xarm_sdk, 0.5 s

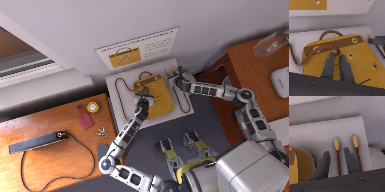R 610 -19 56, 61 8 -79, 13 -99 0, 32. L 545 180 121, 70 -33 -63, -43 -90 1, 13. Base. Camera 362 244 1065, 15 -4 -99, -28 -96 0
right.set_servo_cartesian([609.6, -18.6, 55.9, -179.9, -38.1, 7.2])
right.set_gripper_position(246)
left.set_servo_cartesian([544.7, 180.4, 121.4, 179.4, -50.8, -24.8])
left.set_gripper_position(98)
base.move(0.0, 0.0, 0.0)

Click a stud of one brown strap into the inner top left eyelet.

right.set_servo_cartesian([609.6, -18.7, 56.0, -179.9, -38.1, 7.2])
left.set_servo_cartesian([548.0, 177.3, 115.3, 179.6, -51.9, -25.3])
left.set_gripper_position(0)
